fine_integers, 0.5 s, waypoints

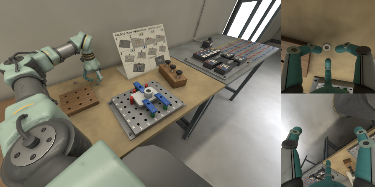R 417 -173 284, 0 0 -100, 0 100 0, 142, tips 0 -82 147, 71 41 147, -71 41 147. L 345 658 33, -1 0 -100, 84 54 -1, 37, tips 0 29 133, 22 -13 132, -23 -13 132. Base. Head 41 43. Camera 87 57 469, 55 48 -68, 66 -75 0
41714,-17274,28411,5,-31393,16,14210,0,-8183,14668,7072,4082,14673,-7070,4080,14674,34451,65833,3336,-15060,-27512,50,3745,0,2872,13251,2183,-1276,13237,-2263,-1312,13213,0,0,0,7165,7505

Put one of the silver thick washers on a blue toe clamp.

41707,-17315,28421,4,-31403,-3,14210,0,-8180,14669,7068,4079,14675,-7068,4079,14675,34444,65837,2635,-15085,-27534,-9,3651,0,2659,13192,2284,-1277,13237,-2272,-1306,13224,-74,28,1,7157,7505
